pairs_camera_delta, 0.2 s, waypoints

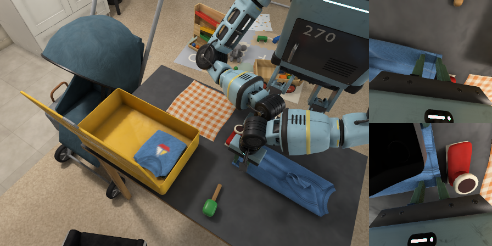R 269 69 901, 0 57 82, -82 -47 32, 30. L 208 145 848, 0 57 82, -82 -47 33, 28. Base. Camera 806, 0 -57 -82

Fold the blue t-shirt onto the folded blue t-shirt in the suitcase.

R: position x=+0 y=+3 z=+6 rotation rx=+0.0 ry=+0.0 rz=-0.1 | L: position x=+1 y=+4 z=+6
